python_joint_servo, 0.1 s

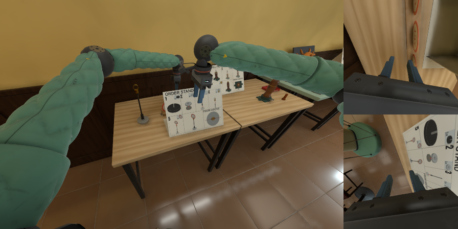R joints 96 38 -81 118 -80 99 153, 641 -71 322, -1 0 -100, 95 30 0, 46. L joints 101 15 -113 61 109 -78 -41, 997 54 178, -1 1 -100, -99 -13 1, 36. Torso joints 648. Camera 151 7 617, 76 8 -64, 10 -100 0
right.servo_j([1.681, 0.670, -1.412, 2.061, -1.392, 1.729, 2.674])
right.gripper.move(0.046)
left.servo_j([1.770, 0.267, -1.978, 1.067, 1.909, -1.363, -0.720])
left.gripper.move(0.036)
torso.move(0.648)

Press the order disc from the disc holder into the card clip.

right.servo_j([1.680, 0.670, -1.412, 2.063, -1.393, 1.728, 2.675])
left.servo_j([1.733, 0.185, -1.997, 0.939, 1.929, -1.350, -0.536])
